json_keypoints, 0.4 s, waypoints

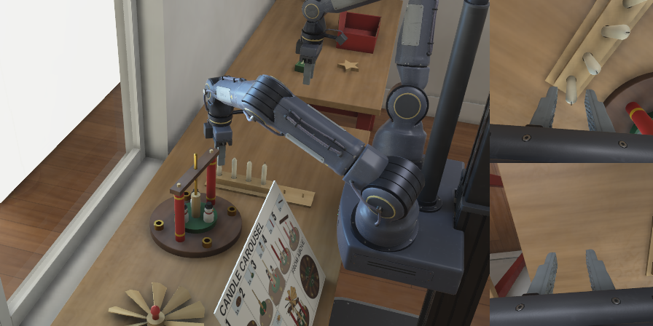R 362 -359 1011, 0 0 -100, 1 100 0, 36. L 550 -78 851, 0 0 -100, -50 87 0, 34. Base. Camera 98 1337 1873, 21 -79 -57, -96 -29 4
{"right": {"points": [362.2, -359.1, 1131.1, 362.1, -386.6, 1010.9, 362.6, -330.5, 1011.2]}, "left": {"points": [551.0, -77.9, 971.3, 536.9, -54.6, 851.3, 564.0, -101.7, 851.3]}, "base": [0.0, 0.0, 0.000]}

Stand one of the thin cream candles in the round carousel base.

{"right": {"points": [362.1, -359.0, 1131.1, 362.0, -386.6, 1011.1, 362.6, -330.5, 1011.2]}, "left": {"points": [550.5, -78.2, 957.1, 536.5, -55.0, 837.1, 563.7, -102.0, 837.1]}, "base": [0.0, -0.1, 0.000]}
